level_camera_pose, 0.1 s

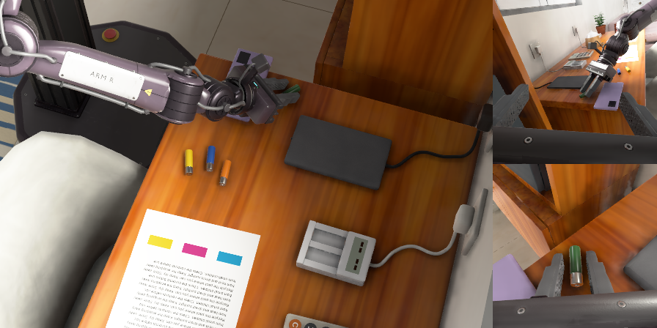R 78 1317 883, 68 57 45, 56 0 -83, 27. L 45 1143 1184, 12 7 -99, -94 33 -9, 110. Camera 1333, 0 88 48, 100 0 0
R520829471568557545556500417027 L511786546512507401406533491110

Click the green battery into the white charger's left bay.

R519829471569557545555500416000
